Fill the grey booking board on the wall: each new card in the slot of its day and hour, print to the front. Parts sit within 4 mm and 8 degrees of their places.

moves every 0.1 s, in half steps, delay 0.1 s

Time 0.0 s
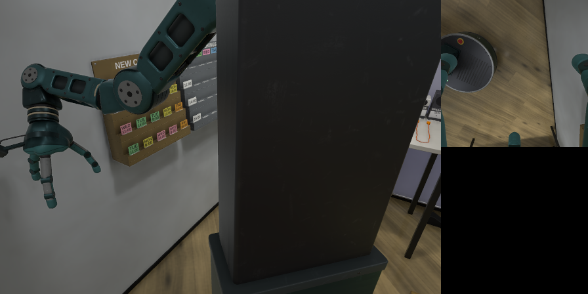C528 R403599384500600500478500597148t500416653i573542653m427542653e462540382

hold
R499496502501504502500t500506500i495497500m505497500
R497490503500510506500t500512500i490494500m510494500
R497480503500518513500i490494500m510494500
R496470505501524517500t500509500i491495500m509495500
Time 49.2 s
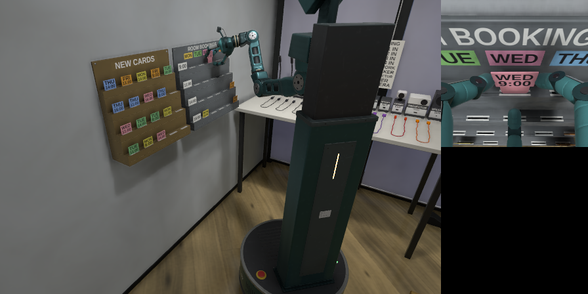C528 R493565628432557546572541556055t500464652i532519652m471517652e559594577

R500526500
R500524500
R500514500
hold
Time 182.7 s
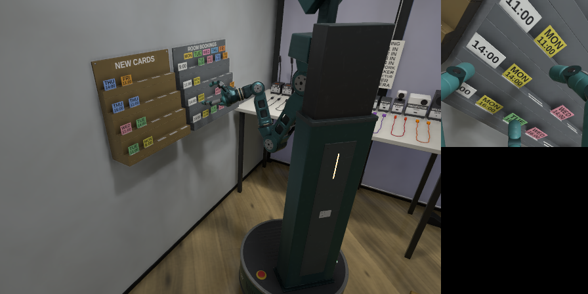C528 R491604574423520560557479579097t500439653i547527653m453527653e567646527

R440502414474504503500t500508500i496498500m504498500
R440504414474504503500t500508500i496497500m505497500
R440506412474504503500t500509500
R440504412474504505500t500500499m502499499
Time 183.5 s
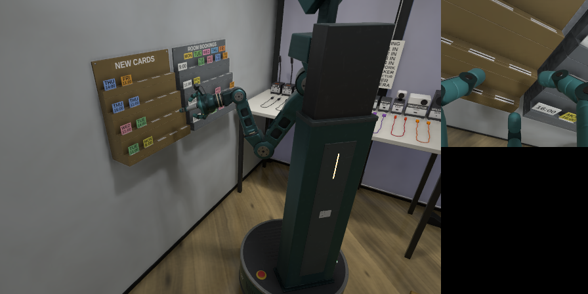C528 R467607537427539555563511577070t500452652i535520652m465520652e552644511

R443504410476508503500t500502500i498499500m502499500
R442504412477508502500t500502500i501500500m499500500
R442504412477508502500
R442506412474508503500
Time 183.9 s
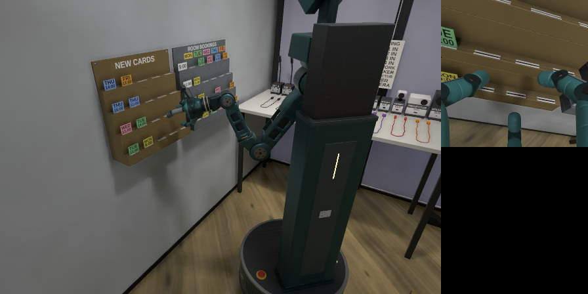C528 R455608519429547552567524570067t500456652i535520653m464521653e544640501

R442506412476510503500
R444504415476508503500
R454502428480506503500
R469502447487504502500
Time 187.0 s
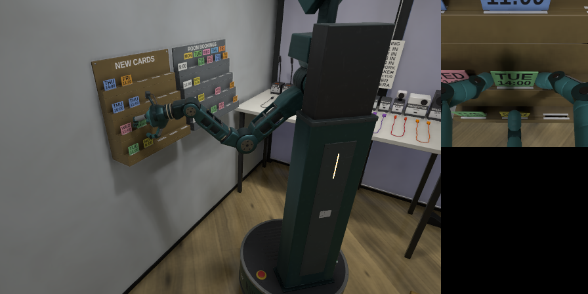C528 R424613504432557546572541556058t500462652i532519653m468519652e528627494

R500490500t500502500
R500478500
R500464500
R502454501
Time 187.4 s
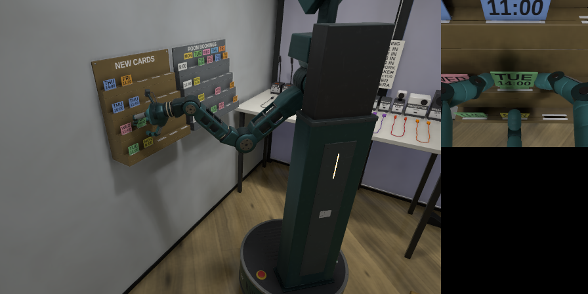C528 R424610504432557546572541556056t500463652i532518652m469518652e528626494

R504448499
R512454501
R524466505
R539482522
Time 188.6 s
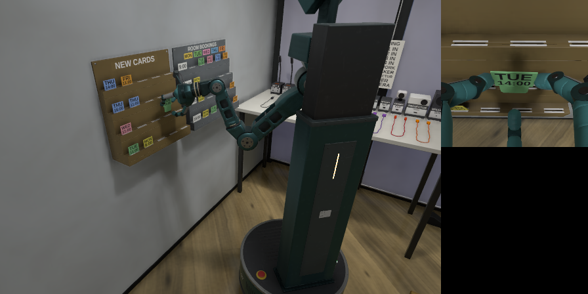C528 R449599531432557546572541556056t500463652i531518652m470518652e533631509

R560500586
R562502589
R560502588
R560500588
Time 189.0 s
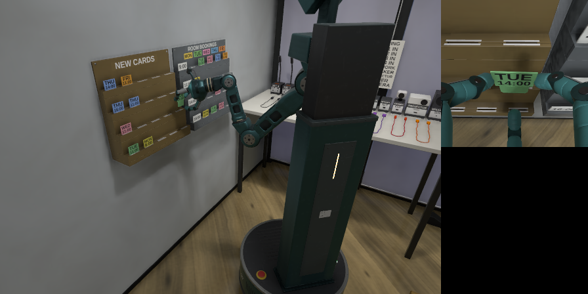C528 R462599549432557546572541556056t500463652i531518652m470518652e539634521

R560500586
R560500586
R560500586
R560500588
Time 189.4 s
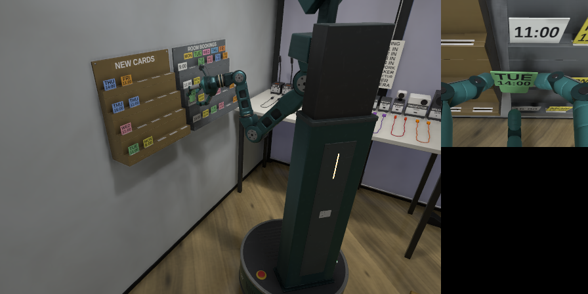C528 R474600567432557546572541556056t500463652i531518652m470518652e546634533

R560500588
R557500590
R554498593
R547500591
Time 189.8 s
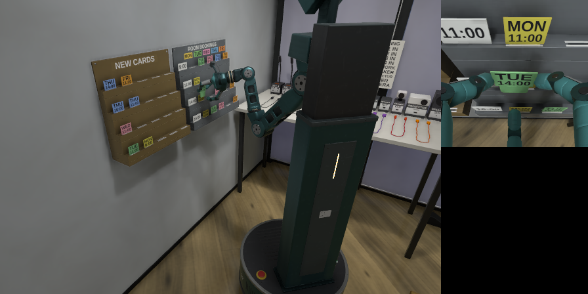C528 R486600586432557546572541556056t500463652i531518652m470518652e555633544

R536504583
R524508567
R513510550
R504508530
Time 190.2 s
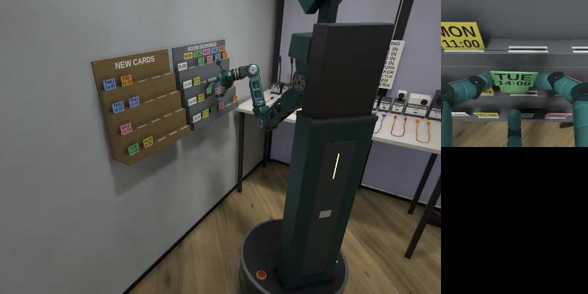C528 R493601602432557545572541556056t500463652i531518652m470518652e562630553

R500506515
R500506506
Ri498498499
hold
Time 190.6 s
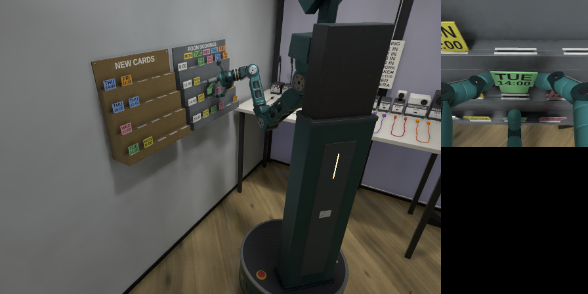C528 R493602605432557546572541556056t500463652i531518652m470518652e563629554

R500500500i499498500
hold
hold
R502514501500498500500t500503499i498497499m501499500
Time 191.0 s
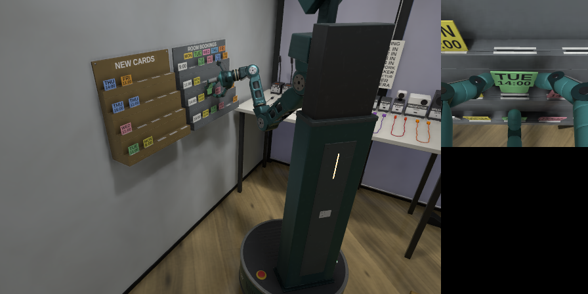C528 R493602605432557546572541556056t500463652i532518653m470518652e563630554

R501526502500496500500
R501530502500496500500
R500526500
R501526498
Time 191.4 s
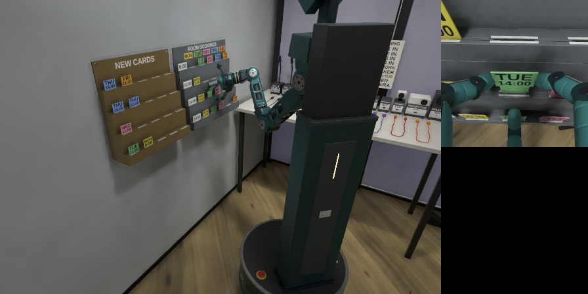C528 R493607605431557544571541557055t500463652i532518652m471517652e564631552

R500526500
R500526500
R500524500
R500514500
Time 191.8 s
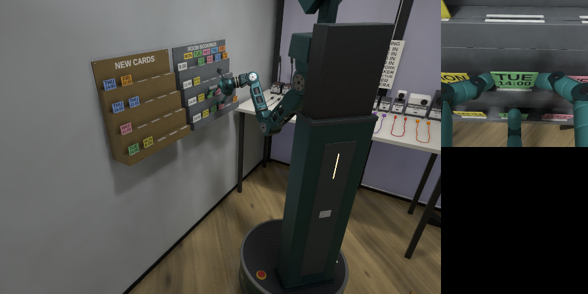C528 R493612605431557544571541557055t500463652i532518652m471517652e566634550

R500506500
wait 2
Rt500501500i499499500
R503498497t500501500i500500501
R510496493t500499500i501501500m499501500
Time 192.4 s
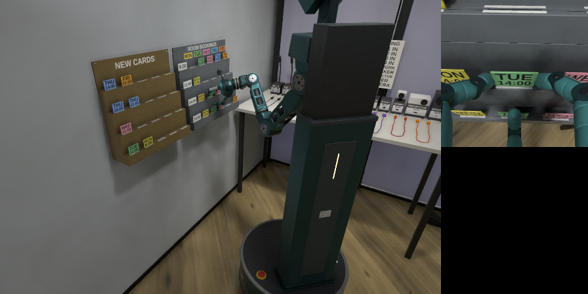C528 R493613605431557544571541557055t500463652i532518652m471517652e566635549

R518494487t500498500i501501500m498501500
R523492478t500497500i502501499m497502500
R521490464t500496500i504502500m494503500
R502490449t500496500m495503501
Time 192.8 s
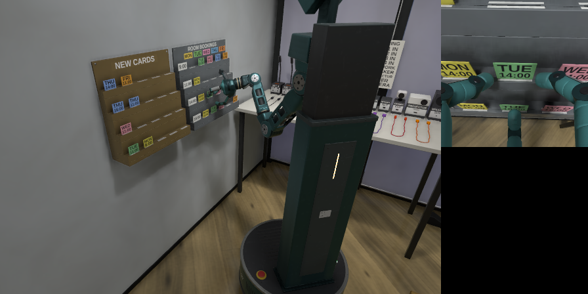C528 R496612602431557544571541557059t500461652i533519652m469518652e568636548

R479490436
R455486424
R441482416m499501500
R433480414500502500500
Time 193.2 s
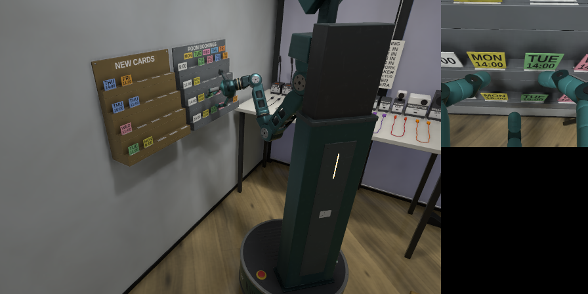C528 R493610590431557544571541557067t500458652i536521652m464521653e565638542

R433480414
R433480414500502500500
R433480414500502500500
R433482416
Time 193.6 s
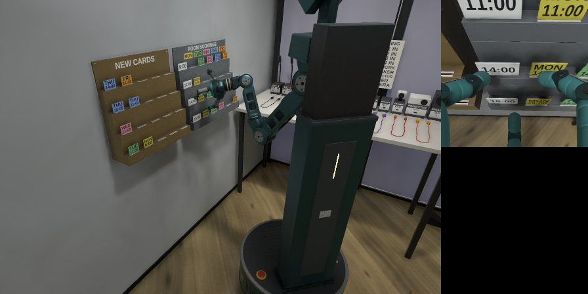C528 R480606572432558545572541556068t500458652i536521652m464521652e555638535

R433480416
R435480416
R435480415
R435482415
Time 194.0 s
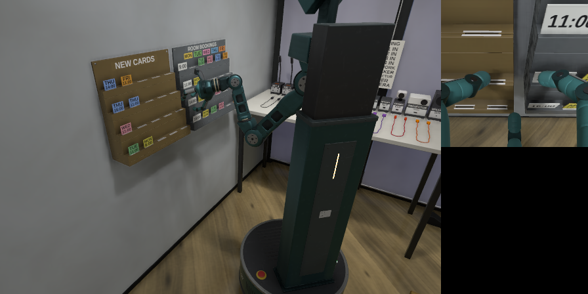C528 R466602555432558546572541556068t500458652i536521652m464521652e544635525

R433480414
R433480416
R435482416
R435482415
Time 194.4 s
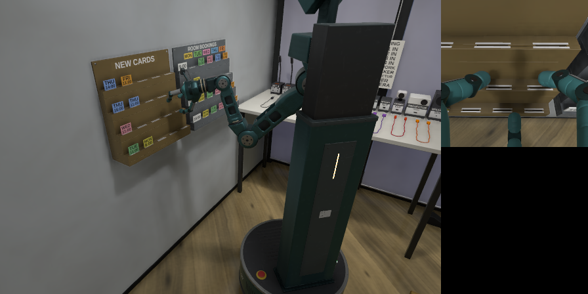C528 R453598537432558546572541556068t500458652i536521652m464521652e534631514

R435480415
R435480415
R435480416
R436480425
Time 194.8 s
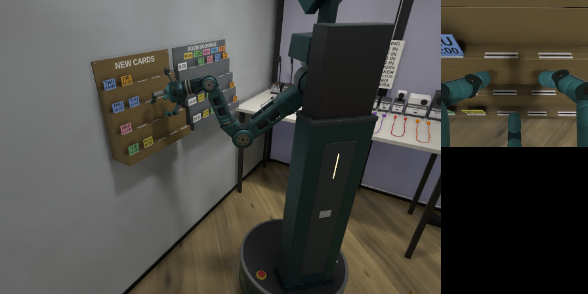C528 R439594519432558546573541556068t500458652i536521652m464521652e526624502

R439482437
R446490457
R453498476
R461504497
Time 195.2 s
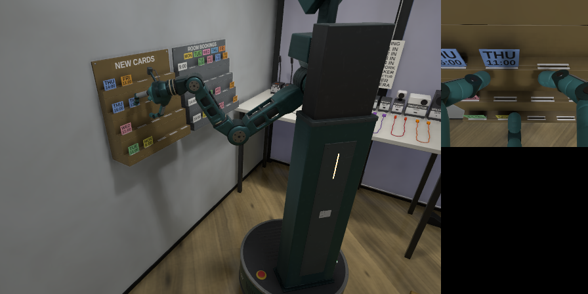C528 R427591506433558546573541556068t500458652i536521652m464521652e520616494

R468504509
R477504514
R484502512
R491502508
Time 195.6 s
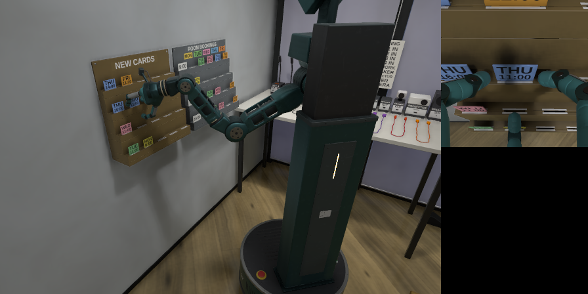C528 R420592506432558546572541556068t500458652i536521652m464521652e518613494

hold
hold
R500500500
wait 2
Rt500504500i496497500m504498500
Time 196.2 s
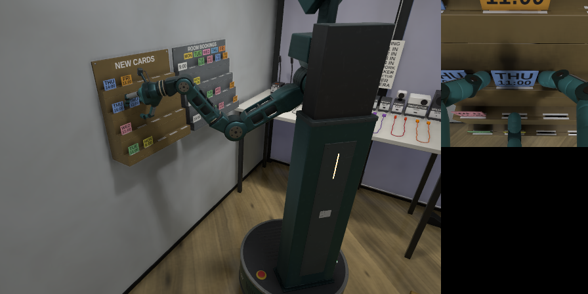C528 R418592507432558546572541556068t500458652i536521652m464521652e517613495

hold
Rt500504500m504498500
Rt500504500i496498500m504498500
Rt500501500
Rt500501500i497498499
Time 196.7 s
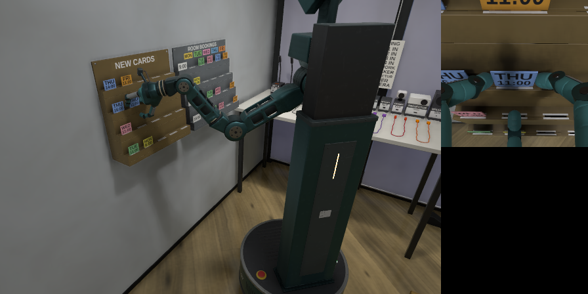C528 R418592507432558546572541556058t500462652i532519653m468518652e517613495

R500496500t500502500i496498499m502499499
R500488500m502499499
R500476500
R500464500
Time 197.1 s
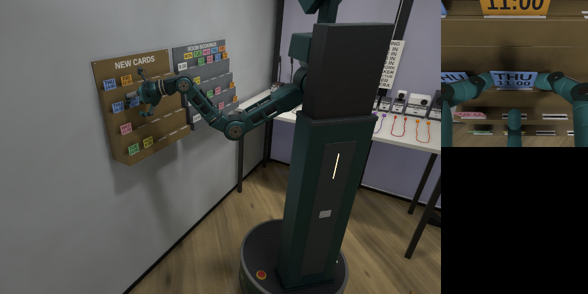C528 R418591507432558546572541556055t500462652i531518652m470517652e517612495

R502454499t500503499
R505450497
R513454500
R523466507
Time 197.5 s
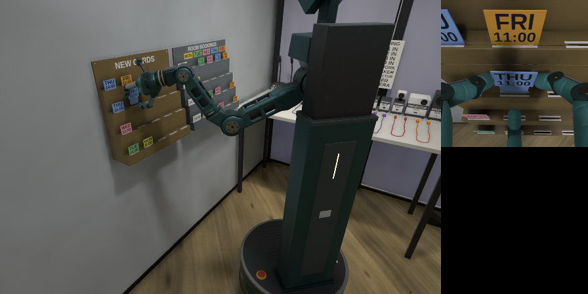C528 R419581507432558546572541556055t500463652i531518652m471517651e514607495

R539480524
R556492545
R566500565
R570500581
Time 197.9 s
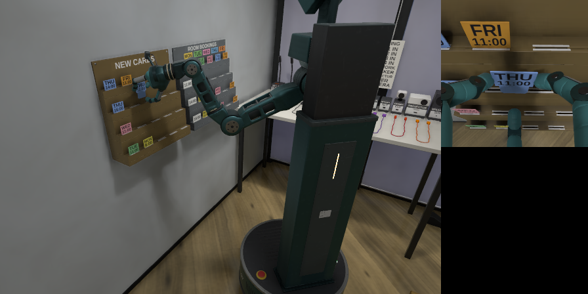C528 R428578513432557546572541556055t500463652i531518652m471517651e514607497

R568500589
R567500590
R565502592
R565502592
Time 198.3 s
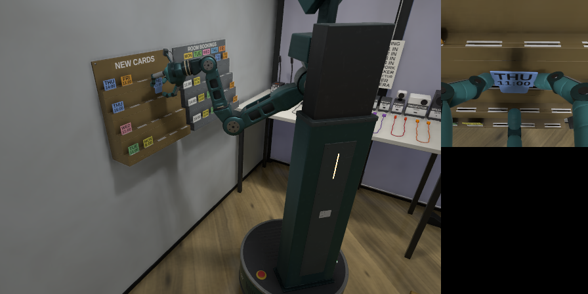C528 R442578531432557545572541556055t500463652i531518652m471517651e518613510

R563500591
R563500591
R563500591
R565500592
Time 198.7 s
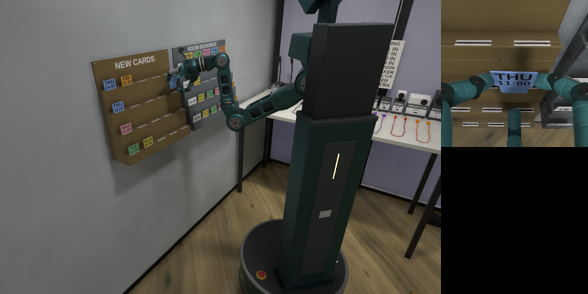C528 R455578550432557546572541556055t500463652i531518652m471517651e523616525

R563500591
R563500591
R563500591
R565500592
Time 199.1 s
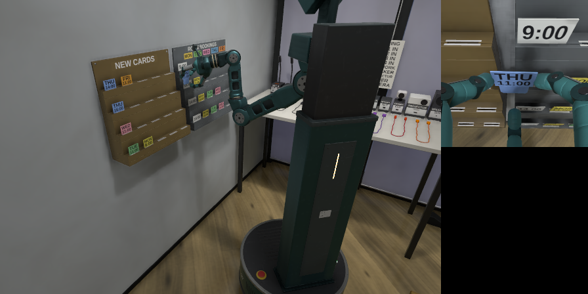C528 R468578569432557546572541556055t500463652i531518652m471517651e532616541

R563500591
R563500591
R563500591
R565500592
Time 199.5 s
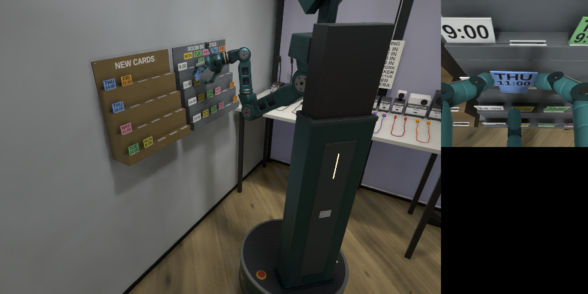C528 R481578588432558546572541556055t500463652i531518652m471517651e543616555

R565500592
R563500591
R561500591
R563500591
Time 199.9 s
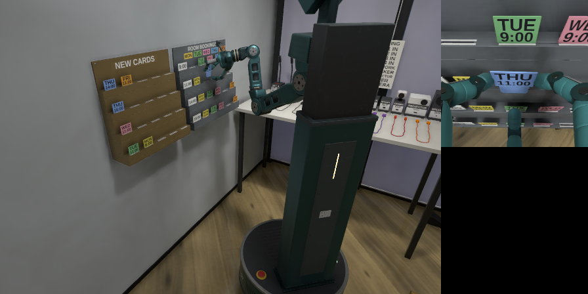C528 R494578607432558545572541556055t500463652i531518652m471517651e556613566

R561500593
R556498593
R547500591i498498500
R536502583
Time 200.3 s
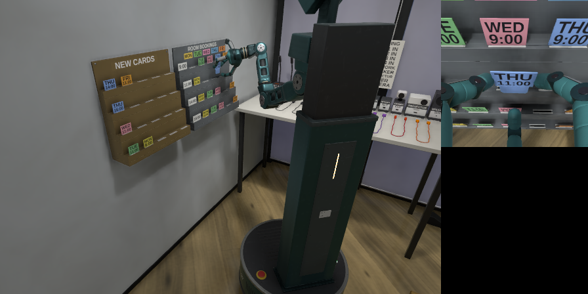C528 R505578626432558545572541556055t500463652i531518652m471517651e567608574

R524506567
R513510550
R504510530
R500508515
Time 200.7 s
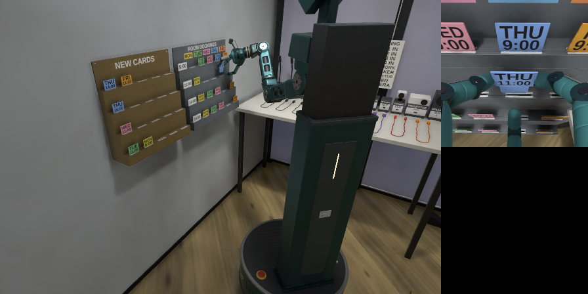C528 R510580639432558545572541556055t500463652i532518653m471517651e572602578

R500504506
R499504502
R500502500
hold
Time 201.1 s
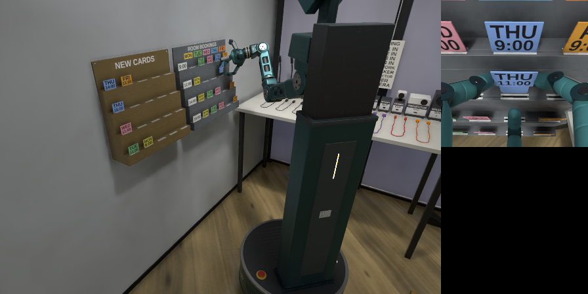C528 R510581641432558546572541556055t500463652i532518653m471517651e572601578

hold
hold
R502512501
R502524501
R502528501
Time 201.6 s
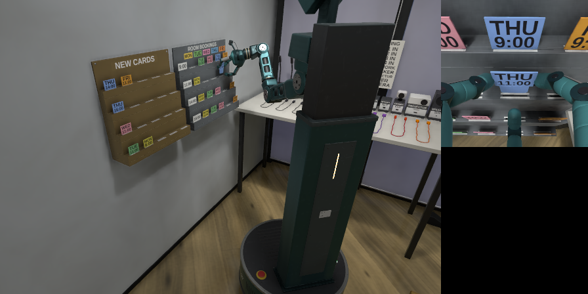C528 R510583641432558546572541556055t500463652i532518653m471517651e572602578

R500526500
R500526500
R500528500
R500528500
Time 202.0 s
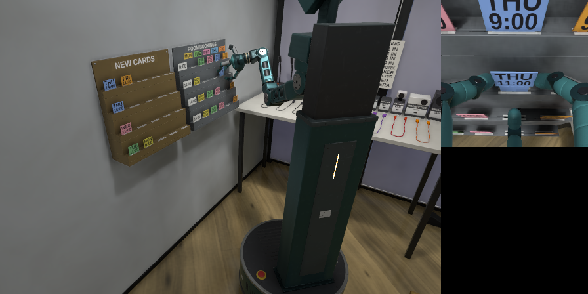C528 R510588641432558546572541556055t500463652i532518653m471517651e573606576

R500522500
R500514500
hold
hold
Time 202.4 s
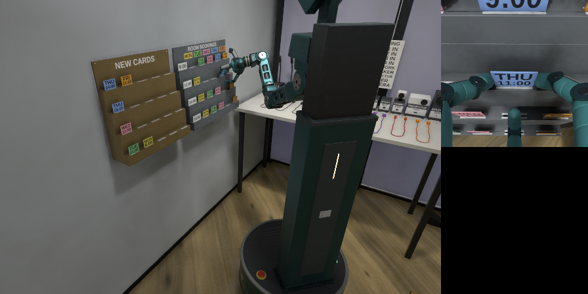C528 R510592641432557546572541556055t500463652i532518653m471517651e573608575

hold
Rt500501500i499499499
R502498499t500499500i499500500
R510496493i501501500m499501500
R518494487t500498500i502501500m498501500
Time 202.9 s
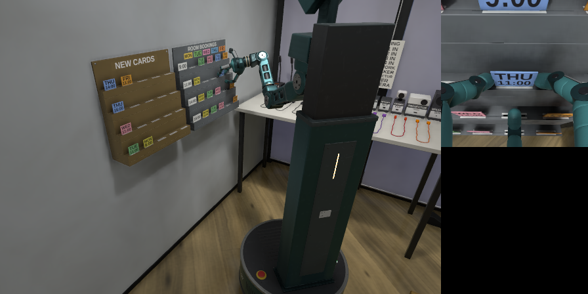C528 R510592641432558546572541556055t500463652i532518653m471517651e573609575

R524492476t500498500i502501500m497502500
R521490464t500496500i505503500m494503501
R502492449i504502500m494503501
R480492434
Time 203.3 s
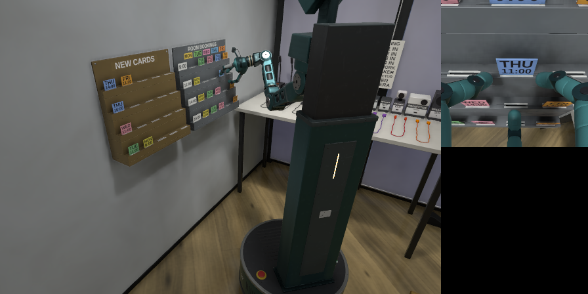C528 R514590636432557546572541556061t500460652i534520653m468518652e575611574

R455490420
R438486413
R430484411
R432486411
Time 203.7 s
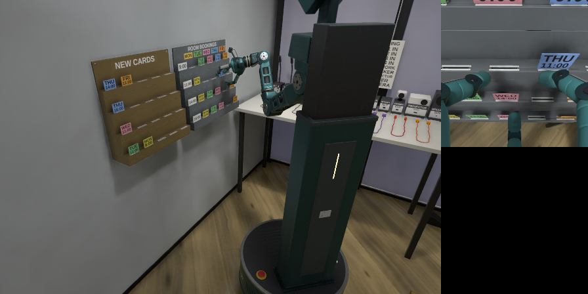C528 R507588621432558546572541556068t500458652i537521653m464521652e569617568

R432486411
R432484411
R433484410
R433486410
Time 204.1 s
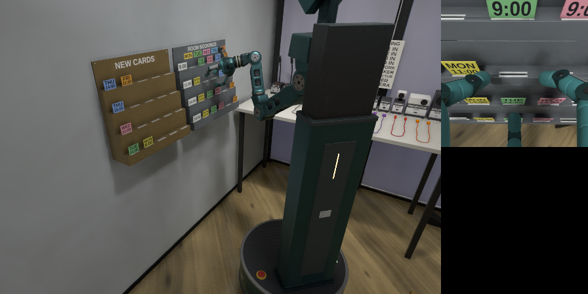C528 R493585602432558546572541556068t500458652i537521653m464521652e558619562

R432486411
R432484411
R432484411
R433484410
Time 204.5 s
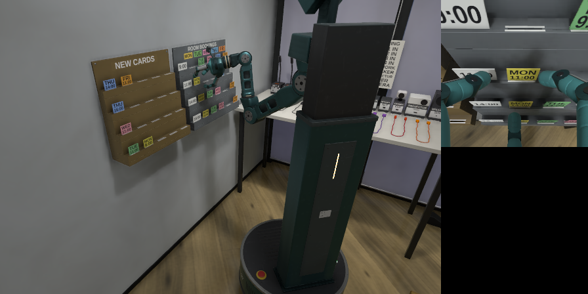C528 R479582584432558546572541556068t500458652i537521653m464521652e544619552

R433486410
R433484410
R432484411
R432484411
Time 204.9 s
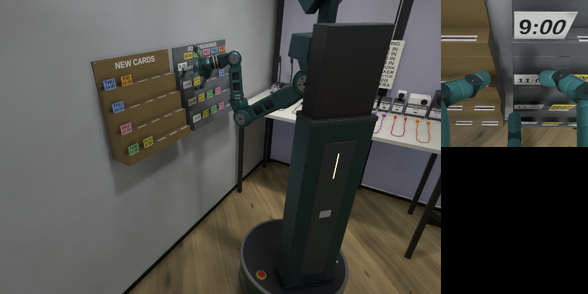C528 R465579565432558546572541556068t500458652i537521653m464521652e531617539

R432486411
R434486412
R435486410
R433484410
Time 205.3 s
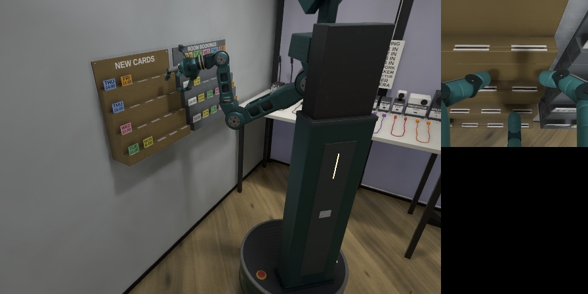C528 R451576546432558546572541556068t500458652i537521653m464521652e521613524

R432484411
R432484411
R434484412
R434484412
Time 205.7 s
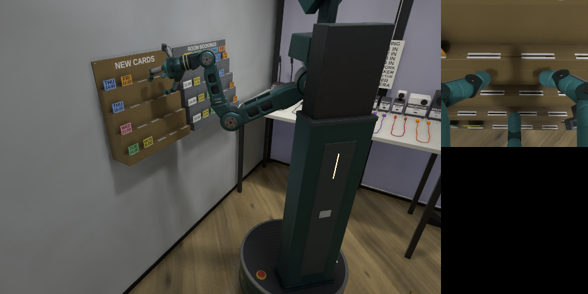C528 R437573528433558546573541556068t500458652i537521653m464521652e515608509

R436484421
R440486435
R446492455
R455498476
